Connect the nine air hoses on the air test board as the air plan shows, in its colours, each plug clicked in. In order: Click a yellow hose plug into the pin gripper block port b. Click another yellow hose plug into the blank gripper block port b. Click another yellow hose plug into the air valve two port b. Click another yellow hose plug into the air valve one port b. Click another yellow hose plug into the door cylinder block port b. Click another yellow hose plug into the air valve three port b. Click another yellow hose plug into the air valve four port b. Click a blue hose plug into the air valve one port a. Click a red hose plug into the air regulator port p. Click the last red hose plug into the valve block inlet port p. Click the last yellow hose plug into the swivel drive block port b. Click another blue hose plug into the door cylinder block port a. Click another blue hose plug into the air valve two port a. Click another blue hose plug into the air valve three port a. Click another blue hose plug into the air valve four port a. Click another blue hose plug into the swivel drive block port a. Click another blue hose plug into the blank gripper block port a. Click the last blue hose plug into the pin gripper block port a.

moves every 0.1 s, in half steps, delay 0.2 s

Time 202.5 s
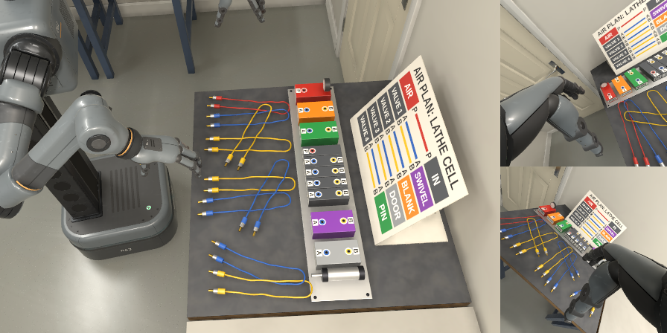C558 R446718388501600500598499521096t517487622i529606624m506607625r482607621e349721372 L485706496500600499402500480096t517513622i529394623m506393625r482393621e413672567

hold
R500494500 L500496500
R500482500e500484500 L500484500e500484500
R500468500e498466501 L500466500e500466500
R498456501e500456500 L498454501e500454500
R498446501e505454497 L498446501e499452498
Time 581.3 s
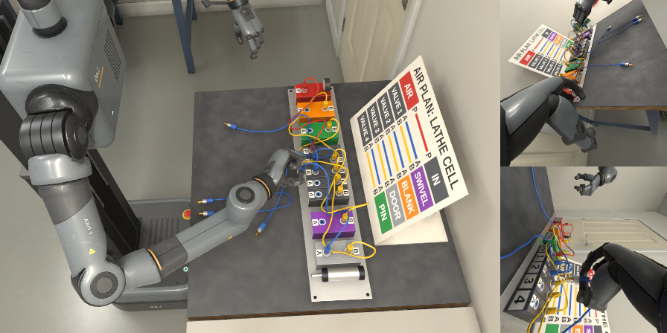C558 R528750405586548519499465594002t516532608i525554610m506545563r486543556e414726329 L489755521500600501440500580039t517492616i527415617m506456575r487460566e411651555

R534538509502500496500t504516492i499484488
R520534505t503514493i499486490
R506524504t503511495i499489492
hold
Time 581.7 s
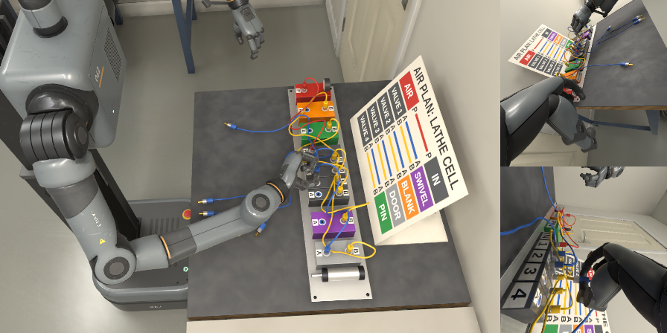C558 R536757407588542520497463593002t516531608i525554610m506545563r486543556e417733340 L489755521500600501440500580039t517492616i527415617m506456575r487460566e411651555

R498502500
hold
hold
R502510500498500500500
R504518500496500498500
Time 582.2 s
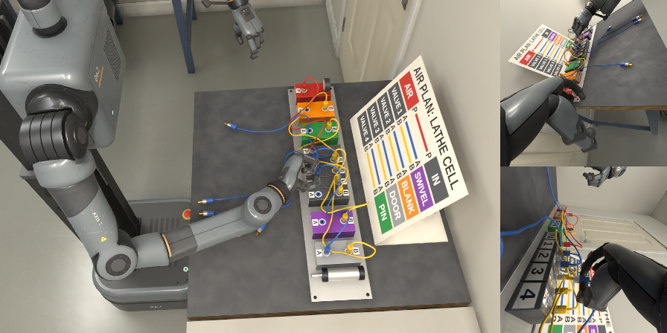C558 R536758407588543519497463593002t516531608i525554610m506545563r486543556e416733341 L489755521500600501440500580039t517492616i527415617m506456575r487460566e411651555

R504522500496500498500
R502524500496500498500
R500522500
R500518500
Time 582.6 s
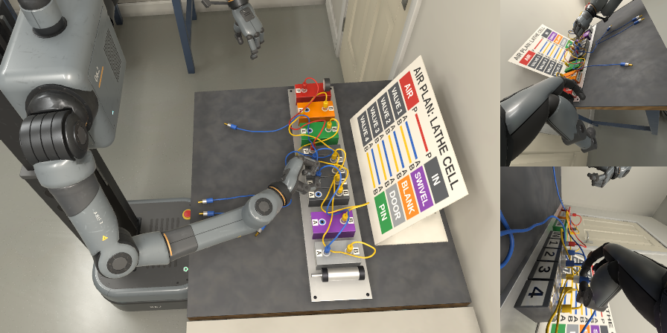C558 R537762407589542518497466594002t516531608i525554610m506545563r486543556e417735344 L489755521500600501440500580039t517492616i527415617m506456575r487460566e411651555

R500514500
R500512500
hold
Rt503513494i499486490
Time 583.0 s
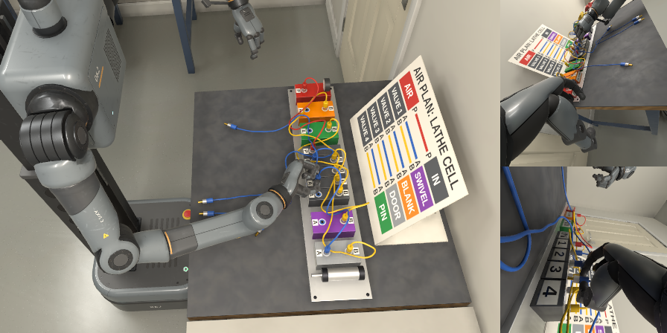C558 R537766407589542518497466594002t516531608i525554610m506545563r486543556e416736346 L489755521500600501440500580039t517492616i527415617m506456575r487460566e411651555

Rt504515493i499484489
Rt504518491i499482486
R500506498t505521489i499480484
R500512498504500500500t505523487i498478481
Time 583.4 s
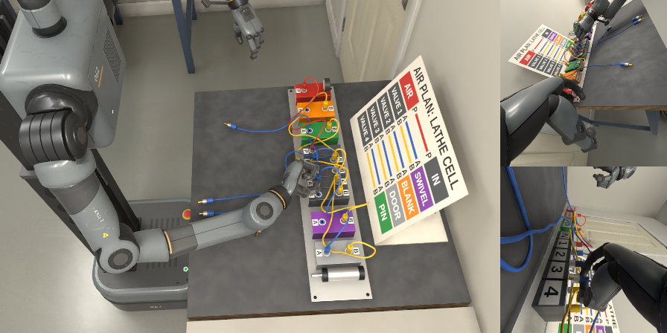C558 R537766407589542518497466594002t516531608i525554610m506545563r486543556e416736346 L489755521500600501440500580039t517492616i527415617m506456575r487460566e411651555

R500518496508500502500
R500526494508500504500
R500532490508502504500t507522488
R502536488
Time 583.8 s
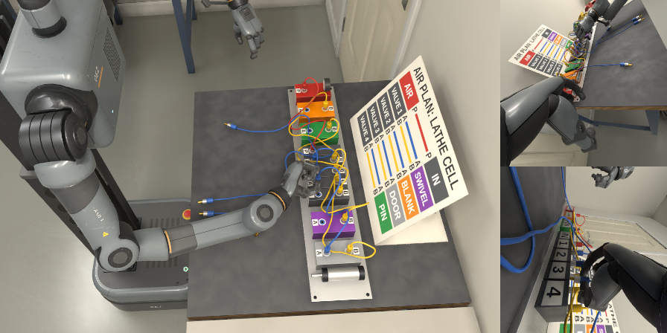C558 R537767407589541520496462593001t514532607i525554610m506545563r486543556e416737349 L489755521500600501440500580039t517492616i527415617m506456575r487460566e411651555

R500544486t508521488i499478482
R502546486
R501544484
R501540482t510517491
